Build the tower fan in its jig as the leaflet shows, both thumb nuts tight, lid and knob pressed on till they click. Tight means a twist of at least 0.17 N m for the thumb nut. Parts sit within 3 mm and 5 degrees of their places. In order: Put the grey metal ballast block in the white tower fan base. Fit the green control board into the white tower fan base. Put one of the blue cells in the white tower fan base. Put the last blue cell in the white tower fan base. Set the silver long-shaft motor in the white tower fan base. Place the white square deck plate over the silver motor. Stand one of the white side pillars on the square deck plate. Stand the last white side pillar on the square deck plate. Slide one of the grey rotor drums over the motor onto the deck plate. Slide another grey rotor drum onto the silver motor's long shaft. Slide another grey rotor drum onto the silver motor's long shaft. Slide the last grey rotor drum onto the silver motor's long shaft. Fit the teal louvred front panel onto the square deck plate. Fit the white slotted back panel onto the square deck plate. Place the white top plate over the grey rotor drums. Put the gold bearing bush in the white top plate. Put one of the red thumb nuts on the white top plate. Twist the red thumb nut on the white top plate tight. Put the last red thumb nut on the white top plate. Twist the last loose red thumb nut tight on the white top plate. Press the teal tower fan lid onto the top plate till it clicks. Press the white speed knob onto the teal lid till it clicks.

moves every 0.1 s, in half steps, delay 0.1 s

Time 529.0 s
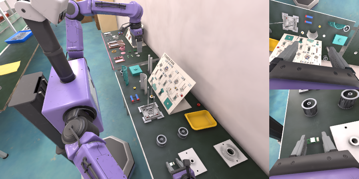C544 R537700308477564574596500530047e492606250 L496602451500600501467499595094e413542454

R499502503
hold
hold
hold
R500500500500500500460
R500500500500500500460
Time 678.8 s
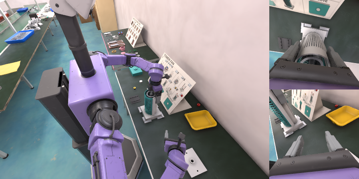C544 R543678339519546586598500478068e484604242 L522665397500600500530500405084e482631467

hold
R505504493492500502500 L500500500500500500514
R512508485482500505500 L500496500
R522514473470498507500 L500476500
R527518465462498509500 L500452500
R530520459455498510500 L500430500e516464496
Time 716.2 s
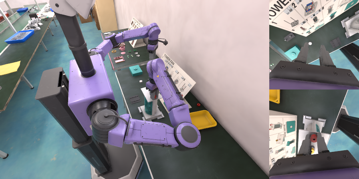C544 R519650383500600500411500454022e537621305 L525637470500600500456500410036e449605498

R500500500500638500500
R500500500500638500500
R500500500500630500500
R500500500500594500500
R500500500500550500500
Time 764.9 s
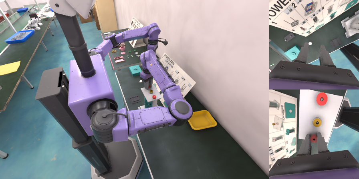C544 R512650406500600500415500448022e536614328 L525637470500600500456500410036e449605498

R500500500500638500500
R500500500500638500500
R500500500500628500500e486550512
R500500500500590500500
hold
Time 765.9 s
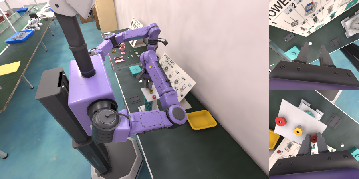C544 R512650407500600500414500552036e533625331 L525637470500600500456500410036e449605498

hold
hold
R499500498500490500500
R499500498500452500500
R499500498500408500500
R500500500502376499500
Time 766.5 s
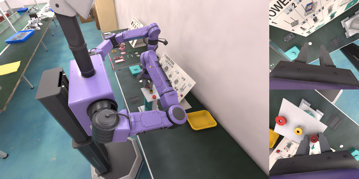C544 R512650406500600500408500540031e534624331 L525637470500600500456500410036e449605497

R500498500500364500500
R500498500500362500500
R500498500500362500500
R500500500500362500500
R500500500500362500500
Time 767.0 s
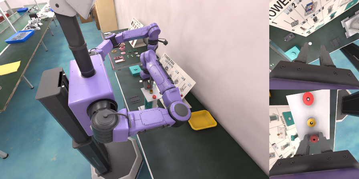C544 R512650406500600500415500447031e536615329 L525637470500600500456500410036e449605497

R500498500500362500500
R500498500500362500500
R500498500500362500500
R499498498500362500500
R499498498500362500500e502472495
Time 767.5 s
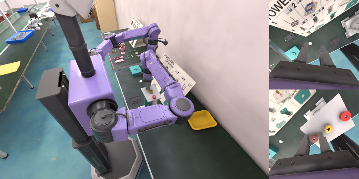C544 R512650407500600500499500400031e537607327 L525637470500600500456500410036e449605497

R500500500500362500500
R500500500501362502500
R500500500501362502500
R500498500500362500500
R500498500500362500500
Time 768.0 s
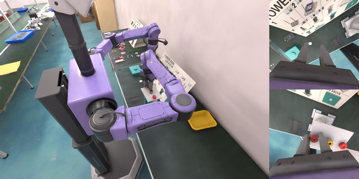C544 R512650407500600500584500445031e537600326 L525637470500600500456500410036e449604498

R500498500500362500500
R500498500500362500500
R502498499500362500500e495476496
R500498500500362500500
R500500500501362502500
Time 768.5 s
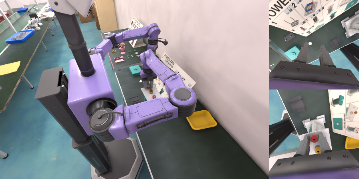C544 R512650407500600500591500541031e536594326 L525637470500600500456500410036e449605498

R500498500500362500500
R499500498500362500500
R499498498500362500500
R500498500500362500500
R500498500500360500500
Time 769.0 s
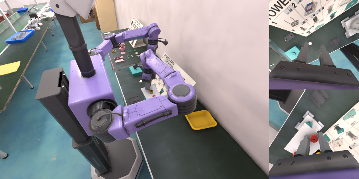C544 R512650406500600500515500599031e535588326 L525637470500600500456500410036e449605497

R500500500500360500500
R500500500500372500500e496488502
R500500500500410500500
hold
hold
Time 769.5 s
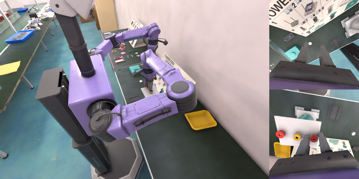C544 R512650407500600500437500578031e534586326 L525637470500600500456500410036e449605497

hold
hold
R500500500500500500469
hold
hold
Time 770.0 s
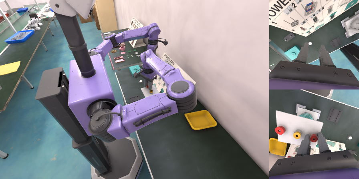C544 R512650406500600500432500573021e534586326 L525637470500600500456500410036e449605497

hold
R500500500500510500500
R500500500500550500500
R500500500500592500500
R500500500500624500500
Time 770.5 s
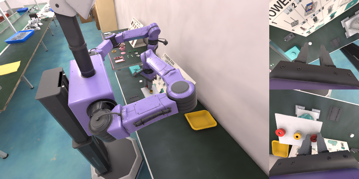C544 R512650406500600500450500586021e534586326 L525637470500600500456500410036e449605497

R500500500500634500500
R500500500500638500500e505522502
R500500500500638500500
R500500500501638502500
R500500500501638502500
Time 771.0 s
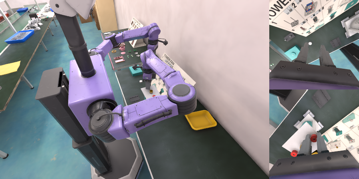C544 R512650406500600500535500594021e535589326 L525637470500600500456500410036e449605497

R500500500501640502500
R500500500501640502500e505530502
R500500500501638502500
R500500500501638502500
R500500500500638500500
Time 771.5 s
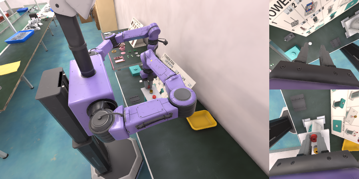C544 R512650406500600500598500521021e536595326 L525637470500600500456500410036e449605497

R500500500500640500500
R500500500500638500500e504536503
R500500500500638500500
R500500500500638500500
R500500500500640500500
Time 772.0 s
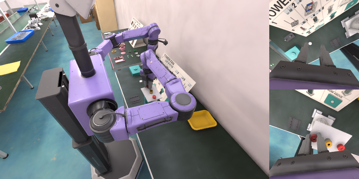C544 R512650406500600500563500423021e537602327 L525637470500600500456500410036e449605497

R500500500500640500500
R500500500500638500500
R500500500500638500500
R500500500500638500500
R500500500500638500500
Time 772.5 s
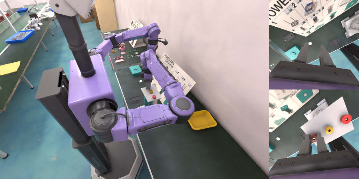C544 R512650406500600500469500405021e537610328 L525637470500600500456500410036e449605498

R500500500500638500500
R500500500502638499500e493548508
R500500500502638499500
R500500500500638500500
R500500500500638500500
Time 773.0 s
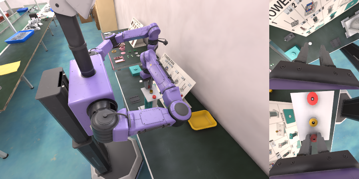C544 R512650406500600500403500475021e535618329 L525637470500600500456500410036e449605498

R500500500500638500500
R500500500502628499500
R500500500502590499500
R500500500502548499500
hold
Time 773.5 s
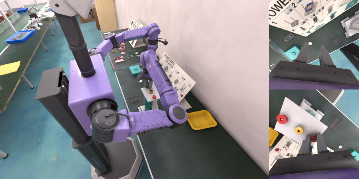C544 R512650406500600500414500551021e533625331 L525637470500600500456500410036e449605497

hold
hold
R500500500502500499515
R500500500500500500511
hold
hold
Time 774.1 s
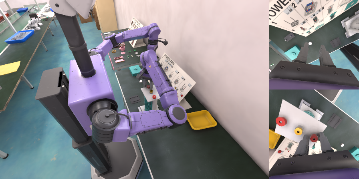C544 R512650406500600500415500552031e533625331 L525637470500600500456500410036e449605497

R500500500500488500500
R500500500502450499500
R500500500502408499500
R499500498500376500500
R499500498500364500500
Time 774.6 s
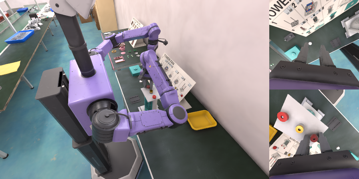C544 R512650407500600500405500532032e534623331 L525637470500600500456500410036e449605497

R499500498500362500500
R500500500500362500500
R500498500500362500500
R500500500500362500500
R500498500500362500500
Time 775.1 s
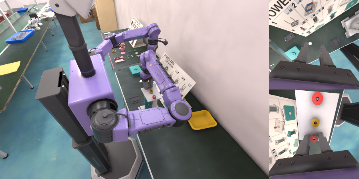C544 R512650406500600500428500431032e536613328 L525637470500600500456500410036e449605497

R500500500500362500500
R500498500500362500500e503464496
R500500500500362500500
R500498500500362500500
R500500500500362500500
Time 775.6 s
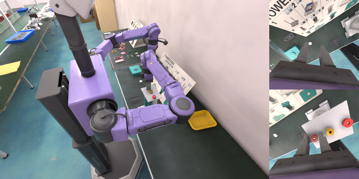C544 R512650407500600500519500402032e537606327 L525637470500600500456500410036e449605497

R500498500500362500500
R500500500500362500500
R499500498500362500500e498472496
R499500498500362500500
R499500498500362500500
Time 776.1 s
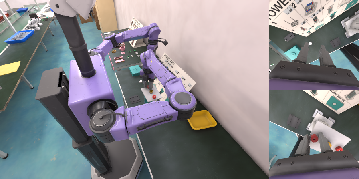C544 R512650407500600500593500463032e536599326 L525637470500600500456500410036e449605497

R500498500500362500500
R500500500500362500500
R500498500500362500500
R500500500500360500500
R500498500500360500500e497484499
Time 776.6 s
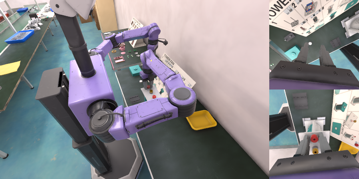C544 R512650407500600500581500558032e535592326 L525637470500600500456500410036e449605497

R500500500500362500500
R500500500500362500500
R500500500500362500500
R500500500500362500500
R500498500500362500500
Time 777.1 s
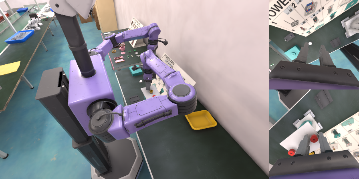C544 R512650407500600500495500600032e535588326 L525637470500600500456500410036e449605497

R500500500500372500500
R502500499500410500500
R500500500500452500500
hold
hold
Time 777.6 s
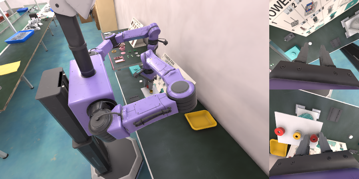C544 R512650407500600501433499574032e534586326 L525637470500600500456500410036e449605497

hold
R499500498500500500469
hold
hold
hold
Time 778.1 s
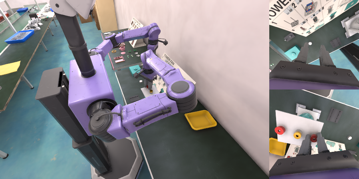C544 R512650406500600501431499573022e534586326 L525637470500600500456500410036e449605497

R500500500498512501500
R500500500498550501500
R500500500498592501500
R500500500500624500500e505520502
R500500500500636500500
R500500500500638500500
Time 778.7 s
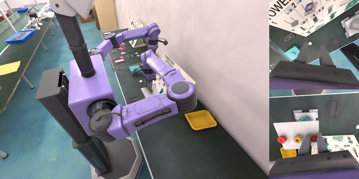C544 R512650406500600500476500597022e535588326 L525637470500600500456500410036e449605497

R500500500500638500500
R500500500500638500500
R500500500500638500500
R500500500500638500500e505528502
R500500500500640500500
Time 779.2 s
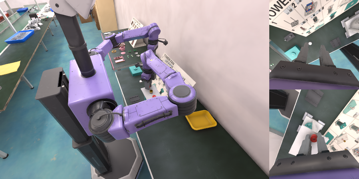C544 R512650406500600500561500580022e535591326 L525637470500600500456500410036e449605497

R500500500500640500500
R500500500501640502500
R500500500501638502500
R500500500501638502500
R500500500500638500500
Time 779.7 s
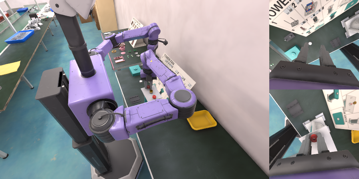C544 R512650406500600500598500482022e536598326 L525637470500600500456500410036e449605497

R500500500500638500500e503540505
R500500500500638500500
R500500500500640500500
R500500500500640500500
R500500500500640500500
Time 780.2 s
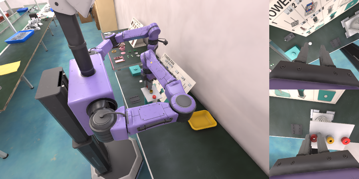C544 R512650406500600500537500407022e537606327 L525637470500600500456500410036e449604498

R500500500501638502500
R500500500500638500500
R500500500500638500500
R500500500500638500500
R500500500500638500500
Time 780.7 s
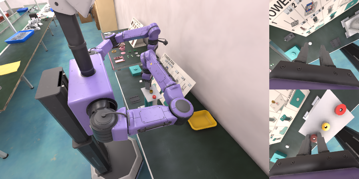C544 R512650406500600500450500413022e536612328 L525637470500600500456500410036e449604498

R500500500502638499500
R500500500502638499500
R500502500502638499500
R500502500500640500500
R500502500500630500500
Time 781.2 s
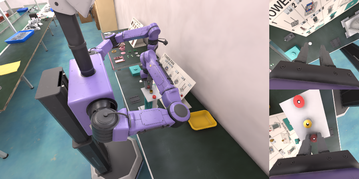C544 R512650406500600500400500505022e534621330 L525637470500600500456500410036e449604498

R500502500501590502500e489538510
R500502500501546502500
hold
hold
hold
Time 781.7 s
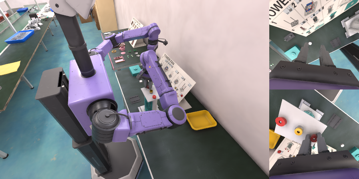C544 R512650406500600500415500552022e533626331 L525637470500600500456500410036e449605497

R500500500500500500515
R500500500500500500509
hold
hold
R497500499500488500500
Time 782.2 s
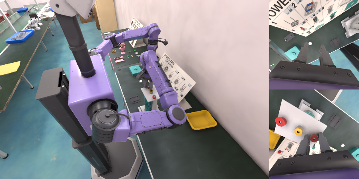C544 R512650407500600500415500552031e533626331 L525637470500600500456500410036e449605498

R499500498500450500500
R500500500500406500500
R500500500500376500500
R500500500500364500500
R500500500500362500500
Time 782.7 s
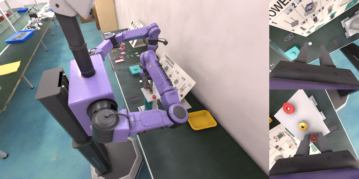C544 R512650407500600500400500504031e534623330 L525637470500600500456500410036e449605498

R500498500500360500500
R500498500500360500500
R499498498500360500500
R499498498500360500500
R499500498500360500500
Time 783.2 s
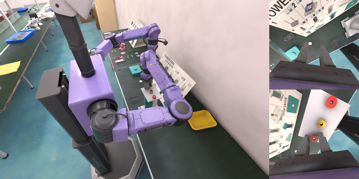C544 R512650406500600500452500412031e536612328 L525637470500600500456500410036e449605497

R500500500500360500500
R500500500500362500500
R500498500500362500500
R500498500500362500500
R500498500500360500500
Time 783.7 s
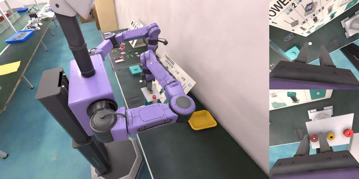C544 R512650406500600500549500413031e537604327 L525637470500600500456500410036e449605497

R500500500500360500500
R500500500500360500500e498472496
R500498500500360500500
R500498500500360500500
R502498499500360500500
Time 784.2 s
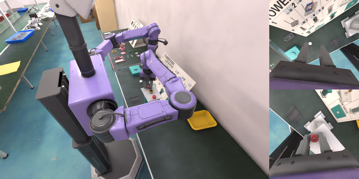C544 R512650407500600500599500485031e537598326 L525637470500600500456500410036e449605498

R500500500500362500500
R500500500500362500500
R499500498500360500500e496478497
R499500498500360500500
R500498500500360500500
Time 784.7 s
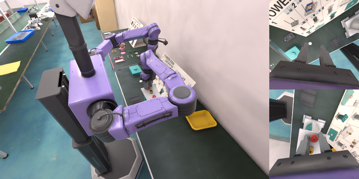C544 R512650406500600500565500576031e536592326 L525637470500600500456500410036e449605497

R500498500500360500500
R500498500500360500500
R500500500500370500500
R500500500500410500500
hold
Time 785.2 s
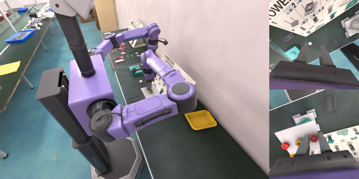C544 R512650407500600501473499596031e534587326 L525637470500600500456500410036e449605498

R500500500500486500500
hold
hold
R500500500500500500469
hold
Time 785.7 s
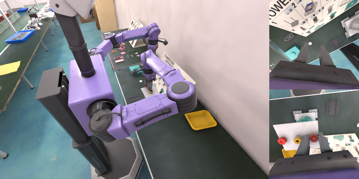C544 R512650407500600500461500592026e534587326 L525637470500600500456500410036e449605497

hold
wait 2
R500500500500528500500e503510501
R500500500500570500500
R500500500500608500500
R500500500500628500500
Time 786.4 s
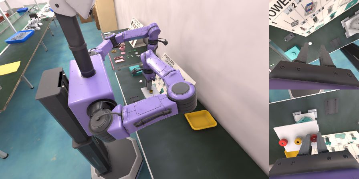C544 R512650406500600500482500598021e535588326 L525637470500600500456500410036e449605497

R500500500500634500500
R500500500500636500500
R500500500500636500500e505528502
R500500500501636502500
R500500500501636502500
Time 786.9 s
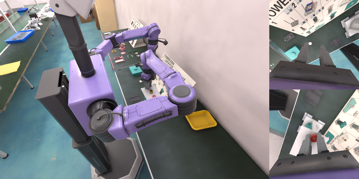C544 R512650406500600500570500571021e536593326 L525637470500600500456500410036e449605497

R500500500501636502500
R500500500500636500500
R500500500500636500500
R500500500501636502500
R500500500501636502500
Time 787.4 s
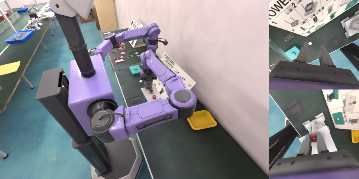C544 R512650406500600500598500481021e536598326 L525637470500600500456500410036e449605497

R500500500501608502500e504532498
R500500500501566502500
hold
R500500500500508500500
hold
